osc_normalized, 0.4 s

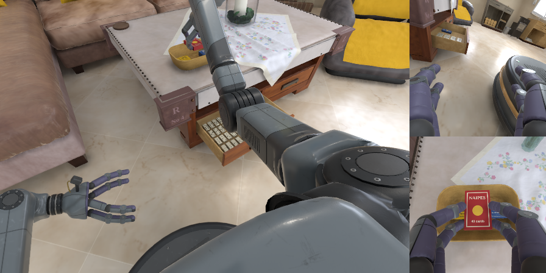R 870 -490 426, 53 0 -85, 0 -100 0, 45, tips 22 -32 176, 22 32 176, -22 39 177, -22 -38 177. L 474 42 190, -22 -91 -34, -95 12 29, 151, tips 22 88 176, 22 -88 176, -22 -88 176, -22 88 176. Camera 114 -41 820, 53 -34 -78, -55 -84 0

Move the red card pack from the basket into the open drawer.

[0.000, -0.001, 0.044, 0.000, 0.000, 0.000, 0.40, 0.000, 0.000, 0.000, 0.000, 0.000, 0.000, 0.000, -0.025, -0.016, 0.000, 0.027, -0.014, 0.000, 0.000, 0.000, 0.000, 0.000, 0.000, -1.00, 0.000, 0.000, 0.000, 0.000, 0.000, 0.000, 0.000, 0.000, 0.000, 0.000, 0.000, 0.000]
